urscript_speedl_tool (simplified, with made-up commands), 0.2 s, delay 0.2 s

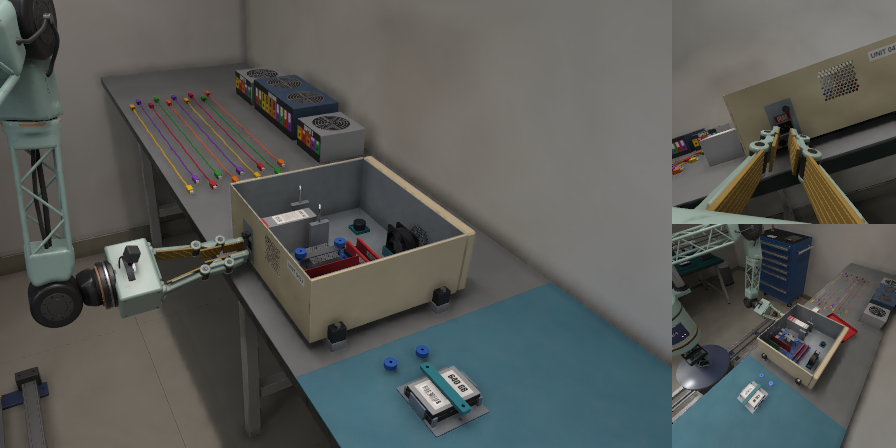R -178 668 972, 87 1 50, 44 45 -78, 19. Base. Camera 1512, 2 52 85, 100 -5 0

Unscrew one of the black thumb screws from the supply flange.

speedl(in_tool([-0.004, -0.006, 0.000, 0.01, 0.00, -0.55]), a=5)
rq_move(242)
set_base([0.000, 0.000, 0.00])
